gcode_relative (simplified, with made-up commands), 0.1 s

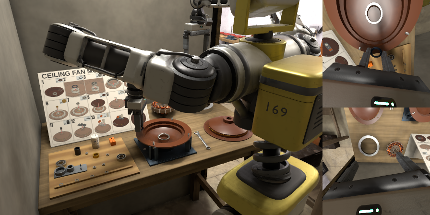R 501 -249 312, 1 0 -100, 0 100 0, 110. L 397 133 103, 0 0 -100, -70 71 0, 32. Base. Camera -274 535 542, 72 -54 -42, -61 -80 -1

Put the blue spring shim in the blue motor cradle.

T2 G91 G1 X-10.6 Y-19.0 Z-4.3 A0.0 B0.0 C0.0 S30.1
